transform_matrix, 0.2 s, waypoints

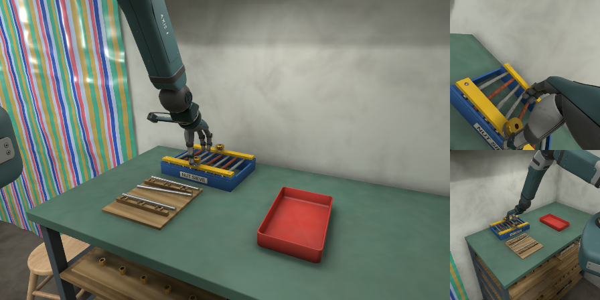R 665 -181 81, 9 -4 -100, 95 -29 9, 81, tips 15 -1 125, 24 95 126, 6 94 125. Base. Camera -113 -331 393, 93 8 -36, 9 -100 0
matrix: 0.293 0.952 0.085 0.665 0.956 -0.290 -0.042 -0.181 -0.015 0.094 -0.996 0.081; gripper: 0.081; thumb: 0.015 -0.001 0.125; index: 0.024 0.095 0.126; middle: 0.006 0.094 0.125
base: 0.000 0.000 0.000

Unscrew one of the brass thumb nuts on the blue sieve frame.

matrix: 0.400 0.908 0.126 0.661 0.913 -0.407 0.035 -0.180 0.083 0.101 -0.991 0.080; gripper: 0.061; thumb: 0.015 0.009 0.125; index: 0.024 0.084 0.126; middle: 0.006 0.082 0.125
